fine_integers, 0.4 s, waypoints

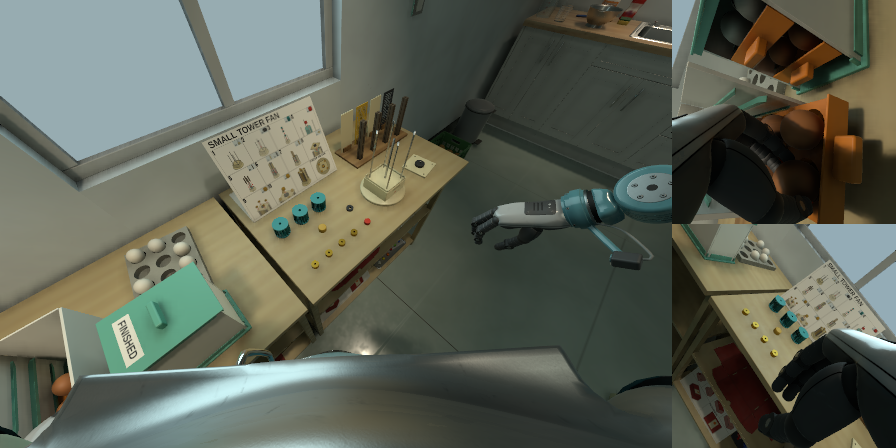R 340 -353 253, 3 2 -100, 51 86 3, 25, tips 15 27 125, 21 67 125, 5 67 125. L 51 503 86, 1 36 -93, -100 3 0, 35, tips 14 -21 125, 21 -71 125, 4 -71 125. Base. Head -3 55. Camera 110 -4 674, 57 -3 -82, -5 -100 0
34039,-35301,25274,8185,30121,440,2531,1469,2663,12467,2085,6661,12526,455,6726,12491,5123,50348,8570,-19942,20515,3710,3517,1447,-2078,12463,2100,-7121,12541,432,-7070,12502,0,0,0,-544,9578

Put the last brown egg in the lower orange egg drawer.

34044,-35304,25283,8184,30121,441,2552,1480,2637,12391,2082,6667,12524,458,6733,12488,5155,50312,8570,-19904,20532,3710,4157,1440,-1815,12473,2098,-7526,12547,430,-7455,12500,-3,2,0,-544,9578
